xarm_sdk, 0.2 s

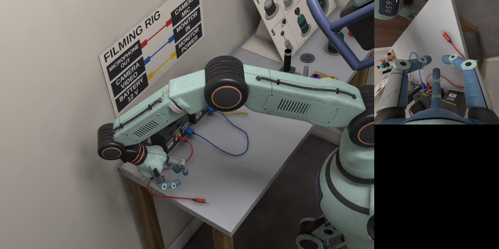R 463 101 100, -57 -28 -77, 79 9 -61, 25, tips 0 -21 146, 18 10 146, -18 10 146. Base. Camera 92 975 1309, 24 -64 -73, -96 -25 -9
arm.set_servo_cartesian([462.8, 100.6, 100.3, -141.7, 9.7, 104.4])
arm.set_gripper_position(150)
arm.move_thumb(0.0, -20.6, 146.2)
arm.move_index(18.0, 10.1, 146.4)
arm.move_middle(-18.0, 9.9, 146.3)
base.move(0.0, 0.0, 0.0)

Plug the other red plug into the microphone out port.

arm.set_servo_cartesian([465.0, 110.4, 89.5, -138.7, 3.2, 93.2])
arm.move_thumb(0.0, -20.7, 146.1)
arm.move_index(18.0, 10.1, 146.3)
arm.move_middle(-17.3, 10.1, 146.1)
